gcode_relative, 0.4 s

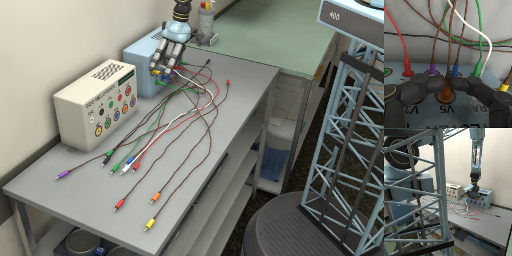R 406 -574 105, 15 -2 -99, 77 63 11, 3, tips 0 -15 156, 30 123 159, 0 11 159, -30 129 153. Base. Camera 1052 678 790, -42 -70 -57, -87 49 4

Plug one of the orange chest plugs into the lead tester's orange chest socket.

G91 G1 X6.1 Y-6.9 Z3.2 A-0.9 B-0.6 C2.0 S0.0
M100 (ring) 0.0 -6.4 6.5
